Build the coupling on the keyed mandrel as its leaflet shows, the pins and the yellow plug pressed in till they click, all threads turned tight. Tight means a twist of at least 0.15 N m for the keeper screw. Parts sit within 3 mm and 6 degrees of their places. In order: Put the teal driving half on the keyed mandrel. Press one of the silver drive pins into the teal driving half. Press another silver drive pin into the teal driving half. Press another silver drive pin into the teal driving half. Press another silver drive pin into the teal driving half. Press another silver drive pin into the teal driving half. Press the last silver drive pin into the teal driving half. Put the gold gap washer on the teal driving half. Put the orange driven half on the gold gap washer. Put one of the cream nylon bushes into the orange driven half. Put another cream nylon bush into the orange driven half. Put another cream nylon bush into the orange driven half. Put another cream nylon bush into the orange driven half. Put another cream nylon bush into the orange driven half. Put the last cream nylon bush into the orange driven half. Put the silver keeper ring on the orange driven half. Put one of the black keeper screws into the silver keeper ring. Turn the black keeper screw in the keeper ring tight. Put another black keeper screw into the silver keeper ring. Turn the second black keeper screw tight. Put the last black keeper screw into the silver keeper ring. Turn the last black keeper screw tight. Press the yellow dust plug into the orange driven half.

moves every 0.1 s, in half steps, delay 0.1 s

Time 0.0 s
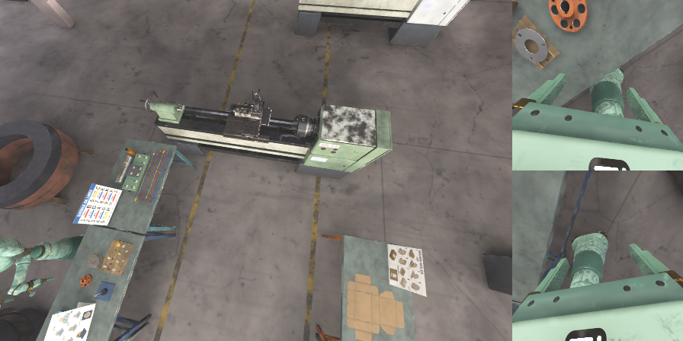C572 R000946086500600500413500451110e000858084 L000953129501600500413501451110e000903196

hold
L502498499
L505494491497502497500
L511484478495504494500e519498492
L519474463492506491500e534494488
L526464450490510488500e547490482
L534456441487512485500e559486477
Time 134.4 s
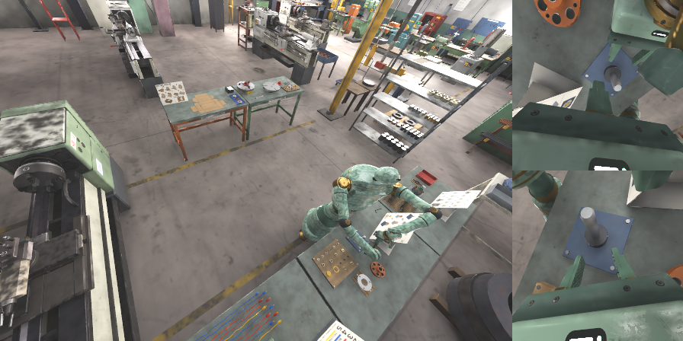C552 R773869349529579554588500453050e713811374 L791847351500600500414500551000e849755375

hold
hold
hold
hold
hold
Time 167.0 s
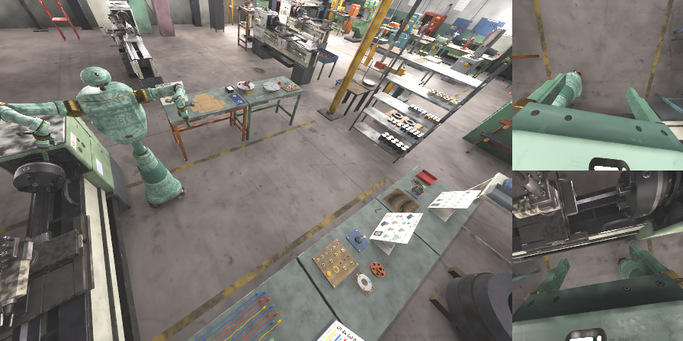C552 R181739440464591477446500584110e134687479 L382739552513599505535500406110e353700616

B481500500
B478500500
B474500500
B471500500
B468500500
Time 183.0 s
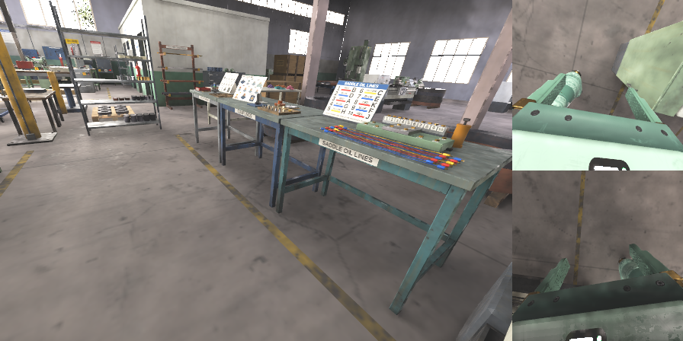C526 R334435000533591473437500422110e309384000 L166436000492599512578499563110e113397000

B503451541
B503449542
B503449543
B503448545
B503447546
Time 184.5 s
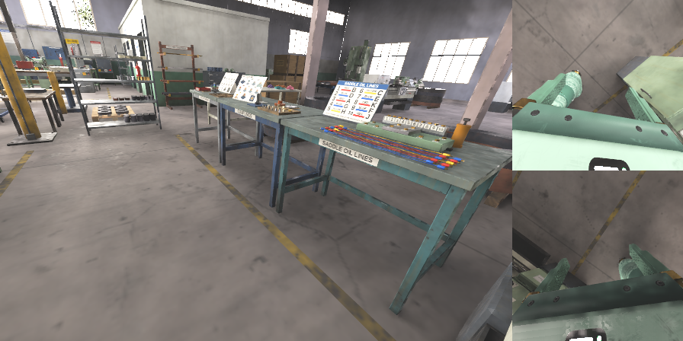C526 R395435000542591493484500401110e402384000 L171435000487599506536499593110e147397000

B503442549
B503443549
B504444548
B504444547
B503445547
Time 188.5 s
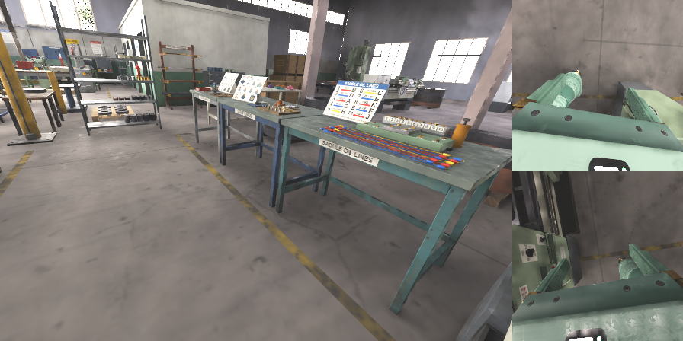C526 R436435000534591525558500418110e485384000 L240436000487599495461499592110e271397000

B500489500
B500488500
B499486500
B499484500
B500483500
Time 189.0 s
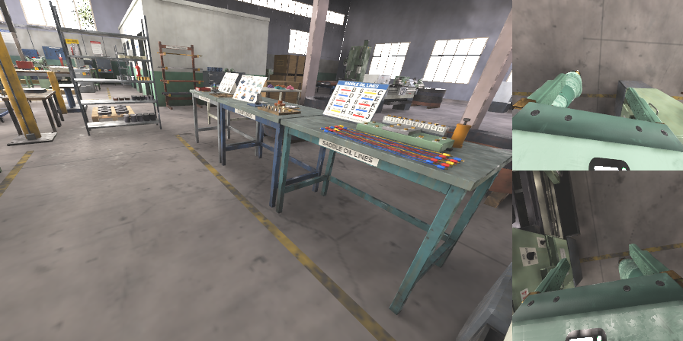C526 R441435000535591525558500418110e490384000 L245436000487599495461499592110e276397000

B500481500
B499478500
B499477500
B500475500
B500473500
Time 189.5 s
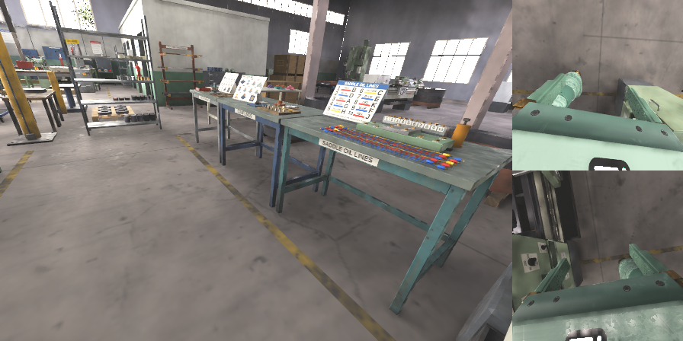C526 R450435000534591525558500418110e499384000 L254436000487599495461499592110e285397000

B499472500
B499470500
B500468500
B500467500
B499465500
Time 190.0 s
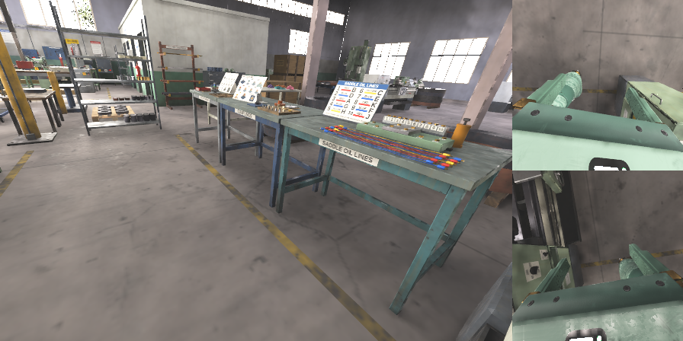C526 R464435000534591525558500418110e512384000 L268436000487599495461499592110e298397000

B499464500
B499462500
B499461500
B499460500
B499458499
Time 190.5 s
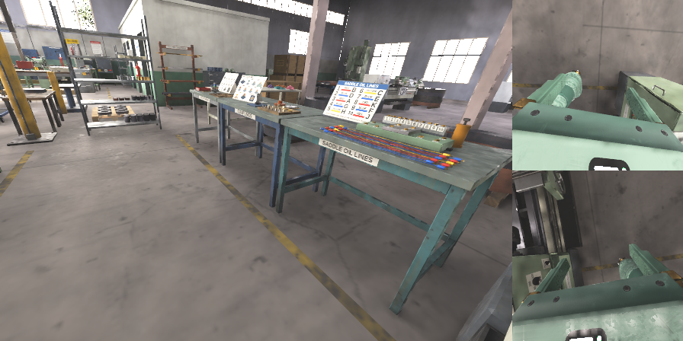C526 R481435000534591525558500418110e528384000 L285436000487599495461499592110e315397000

B499456500
B499455500
B499454500
B499453500
B499453500
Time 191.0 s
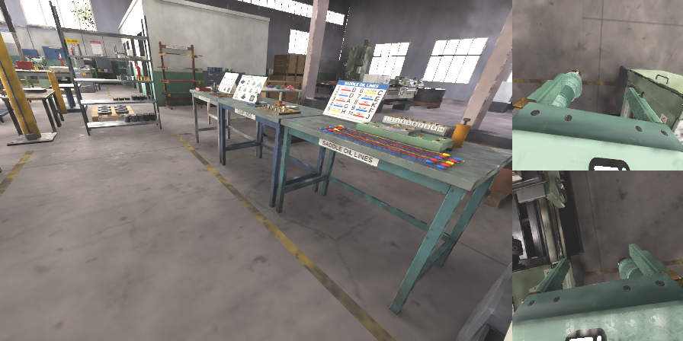C526 R501435000534591525558500418110e548384000 L305436000487599495461499592110e334397000

B499452500
B499450500
B499449500
B499448500
B499447500
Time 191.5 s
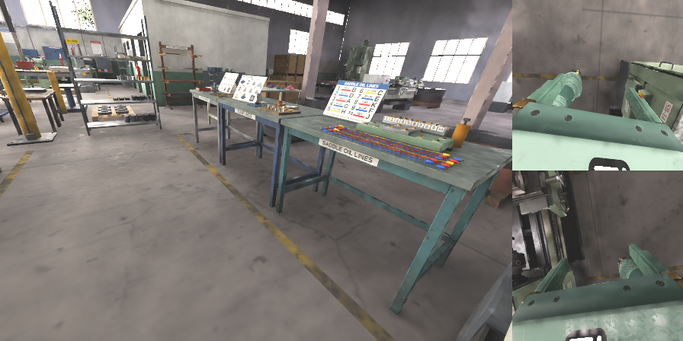C526 R523435000534591525558500418110e570384000 L327436000487599495461499592110e356397000

B499447500
B499446499
B499445499
B499445500
B499444500
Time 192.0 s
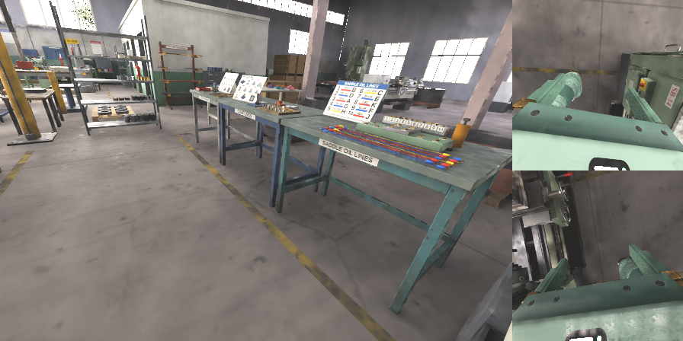C526 R547435000535591525558500418110e594384000 L351436000487599495461499592110e380397000

B499444500
B499444500
B499443500
B499443500
B499443500
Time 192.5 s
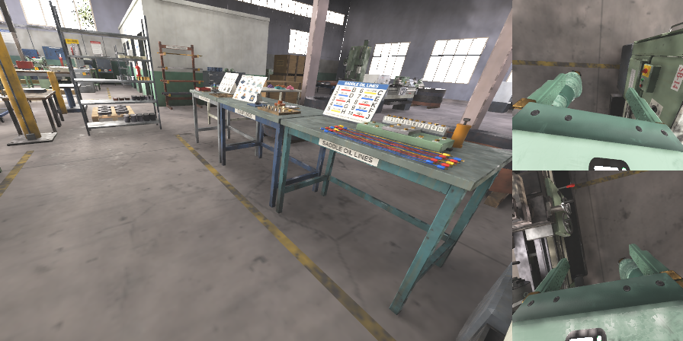C526 R573435000535591525558500418110e619384000 L376436000487599495461499592110e406397000

B498443500
B498442500
B499442500
B499443500
B499443500
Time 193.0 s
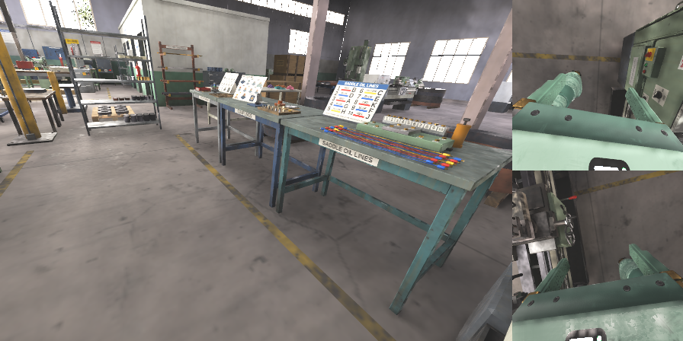C526 R599435004534591525558500418110e645384000 L402436000487599495461499592110e431397000

B499443500
B499443500
B499443500
B499444500
B499444499
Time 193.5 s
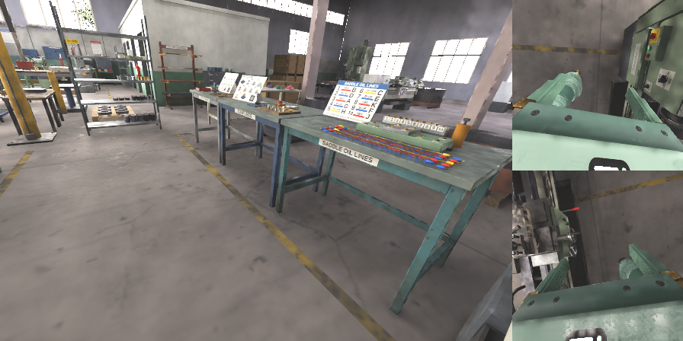C526 R624435021534591525558500418110e671384000 L428436000487599495461499592110e457397000

B499445499
B499446500
B499446500
B499446500
B499447500
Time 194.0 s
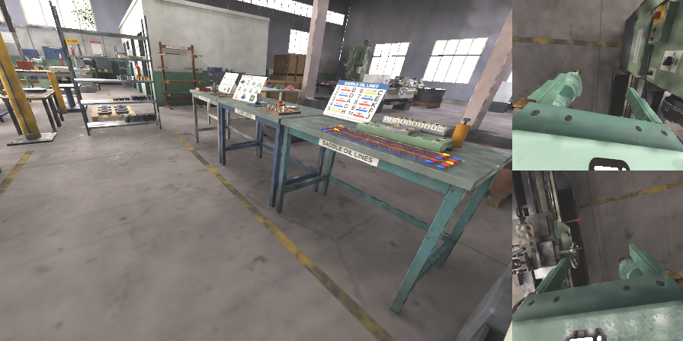C526 R651435040535591524558500418110e701384003 L455436000487599495461499592110e486397000

B499448500
B499449500
B499450500
B499451500
B499452500
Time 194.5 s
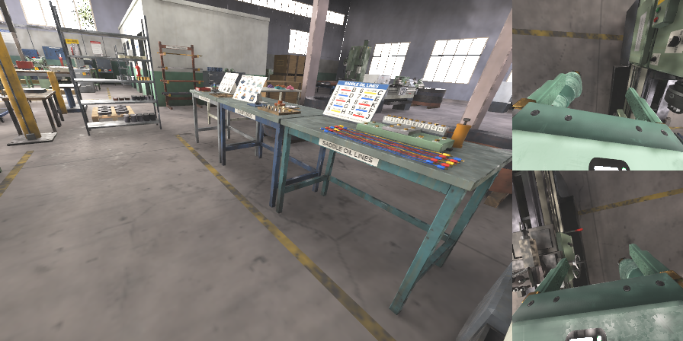C526 R672435054535591524558500418110e719384015 L476436000487599495461499592110e505397000

B499453500
B499455500
B499456500
B499457500
B499458500
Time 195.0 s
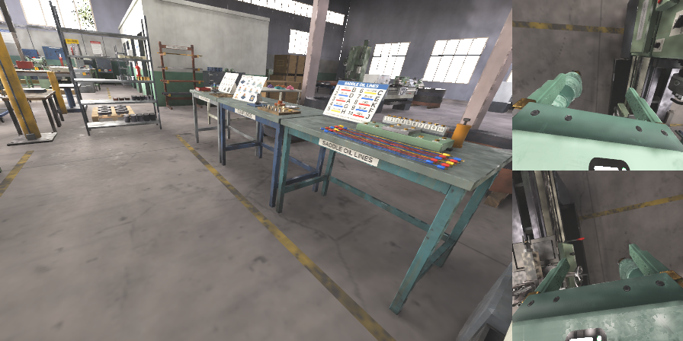C526 R693435067535591524558500418110e740384029 L496436000487599495461499592110e526397000

B499459500
B499461500
B499462500
B499463500
B499465500
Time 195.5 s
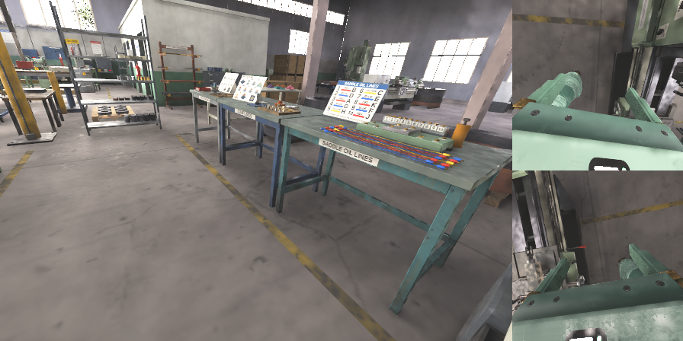C526 R711435079535591524558500418110e758384041 L514436000487599495461499592110e544397000

B499467500
B500468500
B500470500
B499472500
B499474499
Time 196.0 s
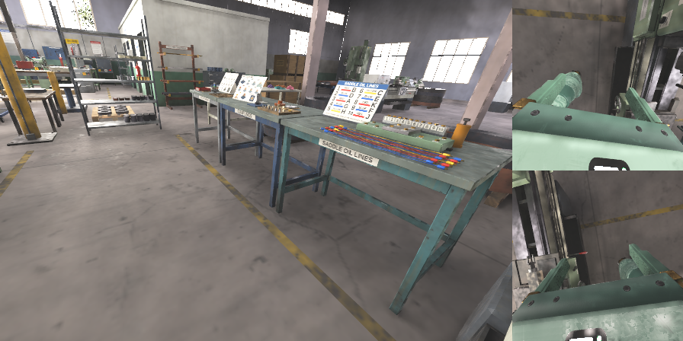C526 R725435089534591524558500418110e773384051 L528436000487599495461499592110e559397000

B500475499
B500476500
B499478500
B499480500
B500482500
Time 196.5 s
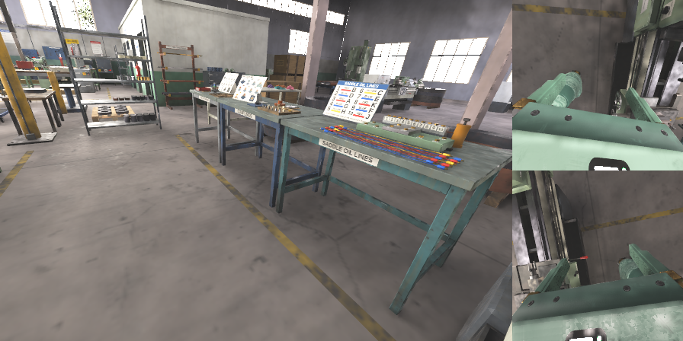C526 R736435096535591524557500418110e784384058 L539436000487599495461499592110e570397000

B500484500
B500486500
B500488500
B500490500
B499492500
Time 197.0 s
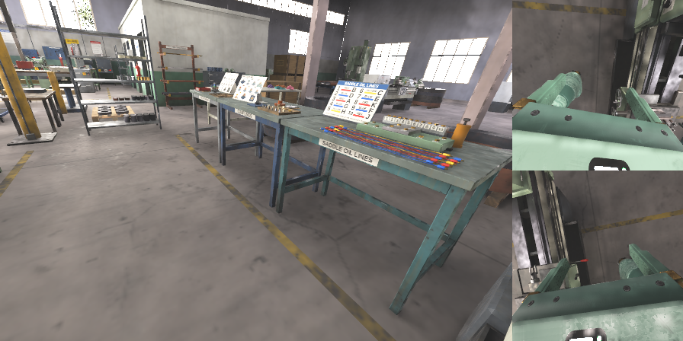C526 R742435100535591524557500418110e791384063 L546436000487599495461499592110e577397000

B499493500
B500495500
hold
B500499500
B500498500
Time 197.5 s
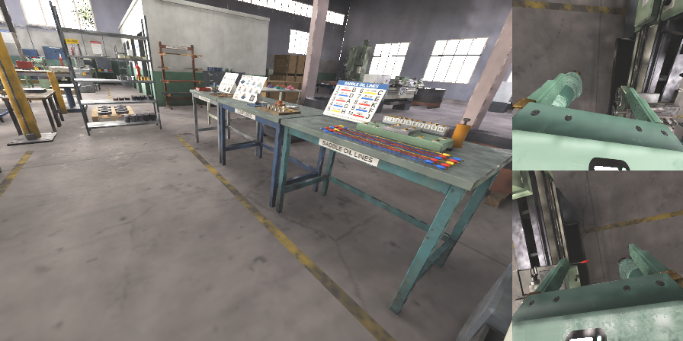C526 R745435102534591524558500418110e794384065 L548435000486599495461499592110e579397000

B500497500
B500495500
B500493500
B500492500
B500490500
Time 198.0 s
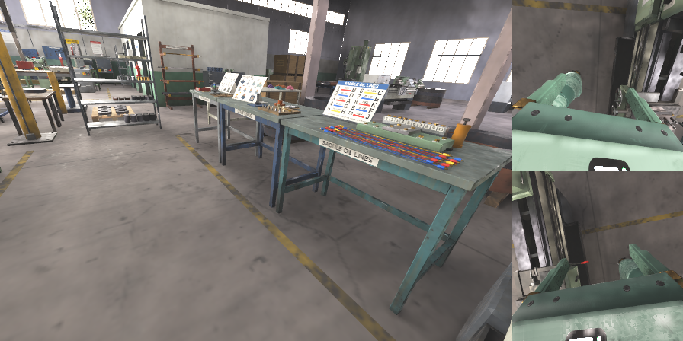C526 R747435103535591524557500418110e796384067 L550436000487599495461499592110e582397000

B500487500
B499485500
B499484500
B500482500
B500480500
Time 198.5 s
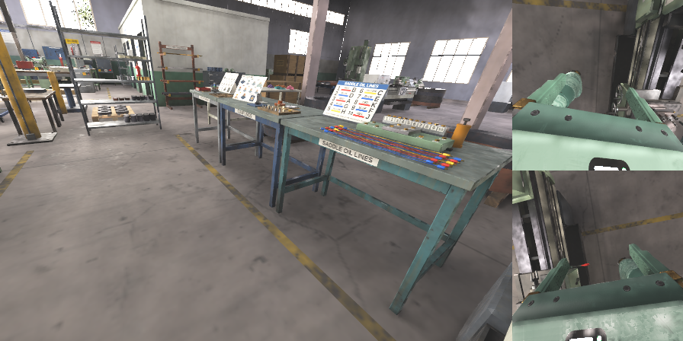C526 R753435107535591524557500418110e801384070 L556436000487599495461499592110e587397000

B500478500
B499476500
B499475500
B500473500
B500471500
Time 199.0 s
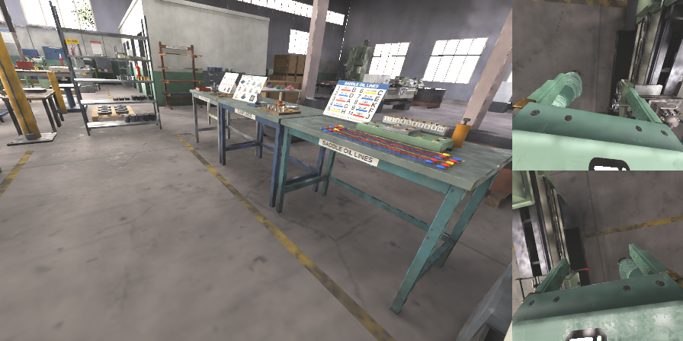C526 R765435115535591524557500418110e814384078 L568436000487599495461499592110e599397000

B499469500
B499468500
B499466500
B499465500
B499463500
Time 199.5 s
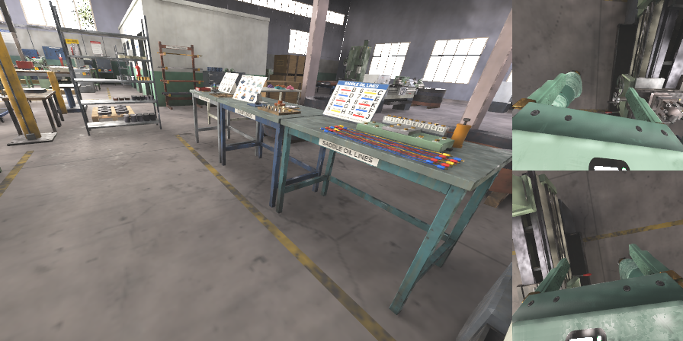C526 R778435124535591524557500418110e825384086 L581436005487599495461499592110e611397000

B499462499
B500460499
B500459500
B499458500
B499456500
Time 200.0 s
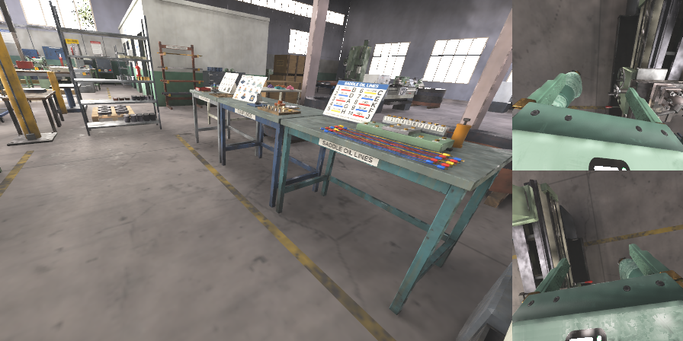C526 R795435136535591524557500418110e843384098 L599436017487599495461499592110e628397000

B499455500
B499454500
B499452500
B499452500
B499451500
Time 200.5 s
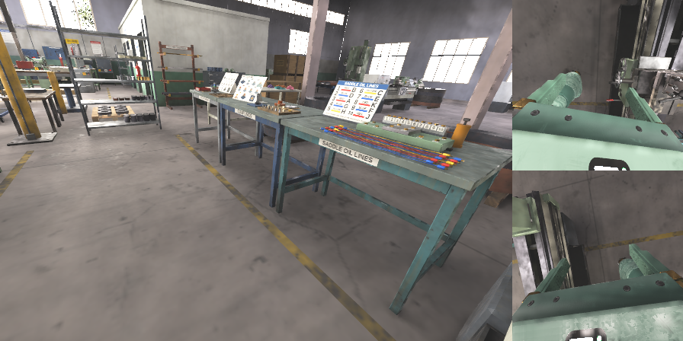C526 R816435150535591524557500418110e863384111 L620436031487599495461499592110e649397000

B499450500
B499449500
B499448499
B499447499
B499446500
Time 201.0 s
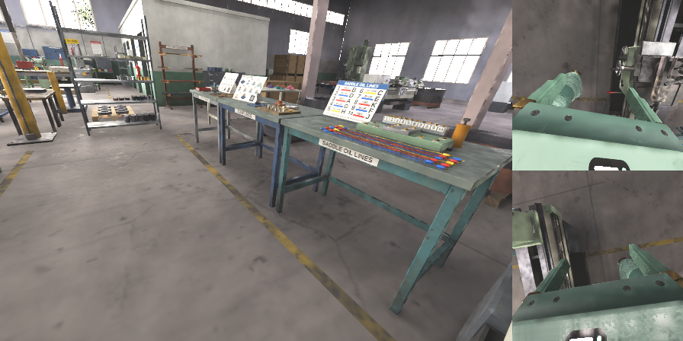C526 R842435166535591524557500418110e891384129 L645436048487599495461499592110e676397000

B499445500
B499445500
B499445500
B499444500
B499444500
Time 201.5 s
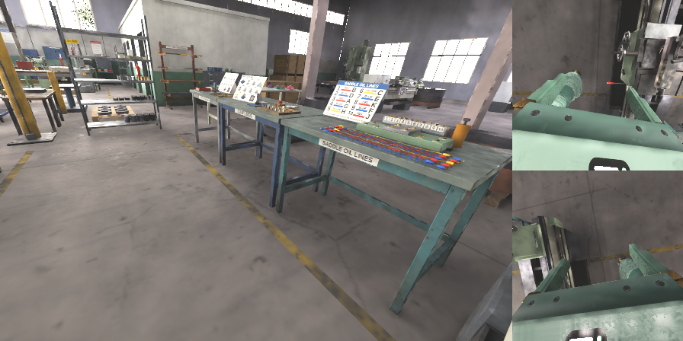C526 R867435183535591524557500418110e916384146 L670436064487599495461499592110e701397001

B498443500
B498443500
B499443500
B499443499
B499443499
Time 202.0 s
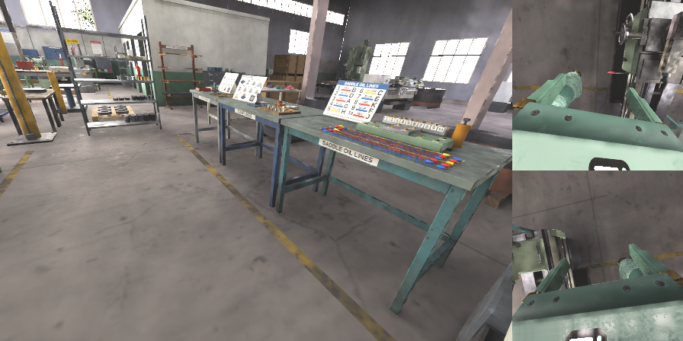C526 R890435198535591524557500418110e937384160 L693435080487599495461499592110e722397015

B499442500
B499442500
B499443500
B499443500
B499443500
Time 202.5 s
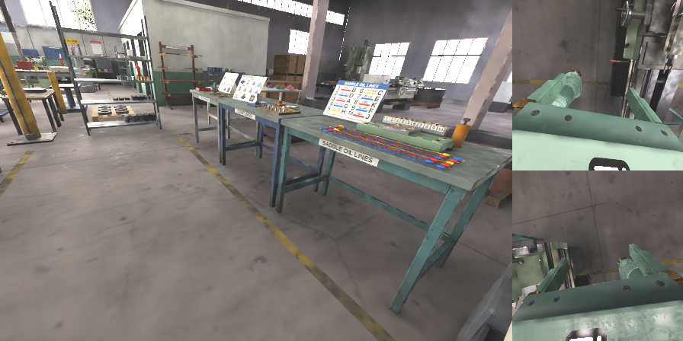C526 R919435217535591524557500418110e968384180 L722436099487599495461499592110e753397035

B499443500
B498444500
B498444500
B499445499
B499445499
